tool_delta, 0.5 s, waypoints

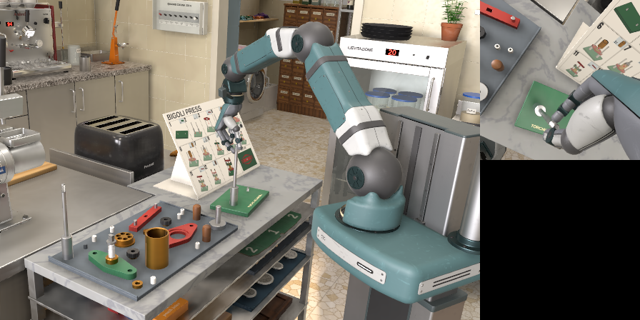R 13 464 1446, 45 80 -40, -60 60 53, 5, tips 15 32 124, 16 60 125, 6 45 63. Base. Camera 670, 2 33 94, 100 -6 0

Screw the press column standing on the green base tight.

R497498501500579605495t501506498i500498500m500499502 B500500500
